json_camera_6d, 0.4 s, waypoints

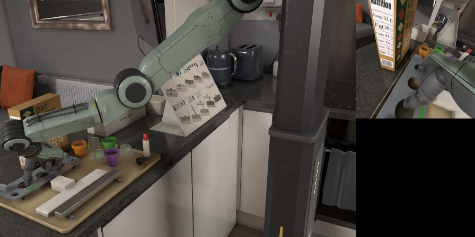R -454 185 1145, -26 82 50, 50 -34 80, 62, tips 20 1 149, 19 112 151, 8 52 82, -13 48 73. Base. Camera 603, -4 -93 -37
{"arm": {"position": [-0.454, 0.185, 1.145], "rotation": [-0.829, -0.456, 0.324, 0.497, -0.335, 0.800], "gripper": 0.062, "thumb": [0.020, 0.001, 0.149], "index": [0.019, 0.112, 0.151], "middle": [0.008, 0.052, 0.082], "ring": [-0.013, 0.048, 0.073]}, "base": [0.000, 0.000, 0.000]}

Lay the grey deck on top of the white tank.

{"arm": {"position": [-0.450, 0.135, 1.132], "rotation": [-0.829, -0.457, 0.324, 0.498, -0.338, 0.798], "gripper": 0.048, "thumb": [0.021, 0.027, 0.149], "index": [0.022, 0.088, 0.152], "middle": [0.008, 0.053, 0.076], "ring": [-0.014, 0.050, 0.068]}, "base": [0.000, 0.000, 0.000]}
